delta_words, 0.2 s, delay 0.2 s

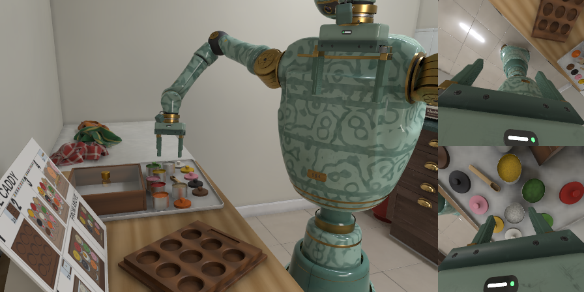R -183 392 1259, -2 97 -23, -99 1 13, 70. L 241 74 654, 0 100 1, -70 -1 71, 110. Base. Camera 1296, 1 27 96, 100 -2 0

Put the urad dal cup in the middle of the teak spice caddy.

R left 3 down 13 away 3 cw 3 L right 0 B500500500
